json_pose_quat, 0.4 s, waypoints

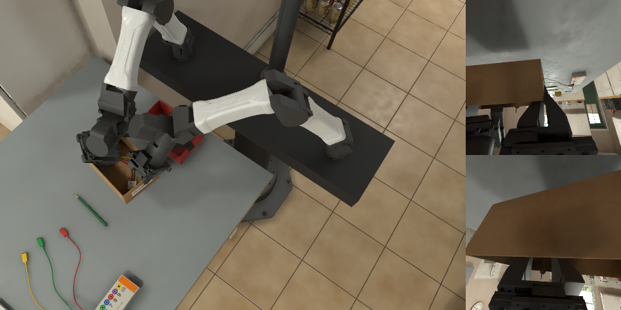R 512 -222 93, 53 -36 -77, 54 84 -2, 33. L 490 -76 108, 73 -12 -67, 16 99 -1, 2. Camera 685 302 1134, -36 -21 -91, -59 81 4
{"right": {"position": [0.512, -0.222, 0.093], "rotation": [0.322, 0.260, 0.904, -0.106], "gripper": 0.033}, "left": {"position": [0.490, -0.076, 0.108], "rotation": [0.402, 0.072, 0.912, -0.035], "gripper": 0.002}}

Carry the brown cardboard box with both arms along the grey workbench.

{"right": {"position": [0.522, -0.221, 0.136], "rotation": [0.310, 0.266, 0.909, -0.087], "gripper": 0.037}, "left": {"position": [0.490, -0.077, 0.109], "rotation": [0.403, 0.067, 0.912, -0.037], "gripper": 0.000}}
